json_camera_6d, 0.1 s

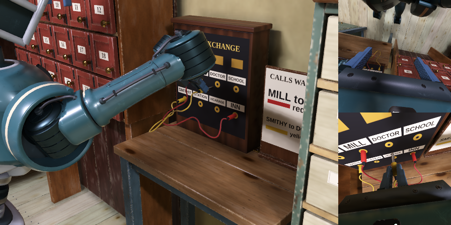R 106 -78 1186, 54 49 69, 66 26 -70, 12. L -314 -314 1042, 3 93 37, -66 -26 70, 110. Base. Camera 594, -3 -93 -37
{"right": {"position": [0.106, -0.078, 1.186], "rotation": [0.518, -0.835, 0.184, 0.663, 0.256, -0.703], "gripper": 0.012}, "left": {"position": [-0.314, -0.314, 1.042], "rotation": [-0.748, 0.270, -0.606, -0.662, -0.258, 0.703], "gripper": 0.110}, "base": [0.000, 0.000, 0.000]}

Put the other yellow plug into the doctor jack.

{"right": {"position": [0.109, -0.080, 1.190], "rotation": [0.511, -0.838, 0.190, 0.673, 0.253, -0.695], "gripper": 0.000}, "left": {"position": [-0.314, -0.314, 1.042], "rotation": [-0.749, 0.270, -0.606, -0.662, -0.258, 0.703], "gripper": 0.110}, "base": [0.000, 0.000, 0.000]}
